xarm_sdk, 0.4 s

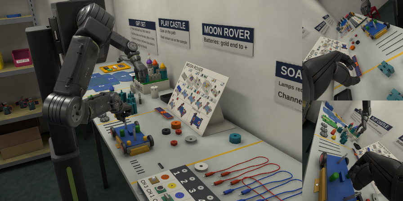R 165 -20 930, 14 17 -97, 63 74 23, 0, tips 18 37 68, 15 39 104, 5 37 62, -8 34 55, -19 32 50. L 388 358 982, -1 0 -100, -17 98 0, 26, tips 12 -20 104, 20 -58 105, 5 -58 105, -8 -34 55, -18 -33 50. Base. Camera -120 -1171 1451, 32 88 -35, 92 -38 -9
right.set_servo_cartesian([165.1, -19.6, 929.8, 167.0, 0.0, 139.9])
right.set_gripper_position(0)
right.move_thumb(18.1, 37.0, 67.5)
right.move_index(14.9, 39.2, 104.2)
right.move_middle(5.1, 36.7, 62.1)
right.move_ring(-8.2, 33.8, 55.4)
right.move_little(-18.8, 32.4, 49.9)
left.set_servo_cartesian([387.6, 358.2, 981.7, -180.0, -0.3, -169.9])
left.set_gripper_position(270)
left.move_thumb(12.1, -20.1, 104.5)
left.move_index(19.9, -58.3, 104.9)
left.move_middle(5.2, -58.5, 105.1)
left.move_ring(-7.9, -33.5, 55.2)
left.move_little(-18.3, -32.6, 49.9)
base.move(0.0, 0.0, 0.0)

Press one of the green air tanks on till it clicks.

right.set_servo_cartesian([152.1, -6.3, 908.5, 164.9, 0.2, 135.0])
right.move_thumb(18.0, 37.1, 67.6)
right.move_index(14.8, 39.4, 105.0)
right.move_middle(5.1, 36.6, 62.0)
right.move_ring(-8.3, 33.4, 55.4)
right.move_little(-18.4, 32.6, 49.7)
left.set_servo_cartesian([387.0, 358.7, 981.7, -180.0, -0.3, -169.9])
left.move_thumb(12.2, -19.6, 104.5)
left.move_index(19.9, -58.4, 104.9)
left.move_ring(-8.0, -33.6, 55.2)
left.move_little(-18.2, -32.5, 50.0)
base.move(0.0, 0.1, 0.0)
